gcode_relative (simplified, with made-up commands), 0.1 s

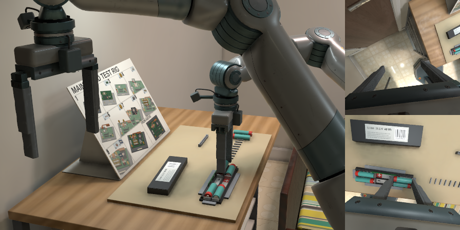R 564 -117 43, 0 0 -100, 28 -96 0, 64. L 559 457 307, 0 0 -100, 0 -100 0, 128. Base. Camera -47 962 599, 56 -76 -32, -81 -59 -1

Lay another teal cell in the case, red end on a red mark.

T1 G91 G1 X0.1 Y-0.3 Z-1.3 A0.0 B0.0 C0.0 S54.0
